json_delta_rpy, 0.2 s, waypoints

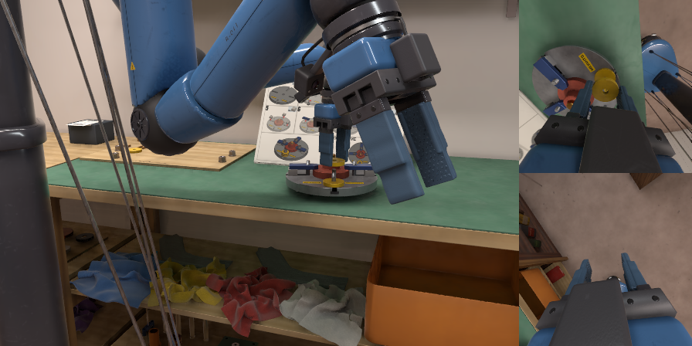R 195 -574 225, 14 -43 -89, -95 -31 0, 57. L 519 -38 96, 0 1 -100, -97 -26 0, 46. Base. Camera -117 -852 337, 46 85 -26, 88 -48 -1

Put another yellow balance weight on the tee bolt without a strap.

{"right": {"position": {"x": -0.1, "y": 0.2, "z": 0.2}}, "left": {"position": {"x": -0.3, "y": 0.3, "z": -1.9}, "rotation": {"roll": -0.1, "pitch": -0.1, "yaw": 0.1}, "grip": 0.39}, "base": {"forward": 0.0, "left": 0.1, "turn_left": 0.0}}
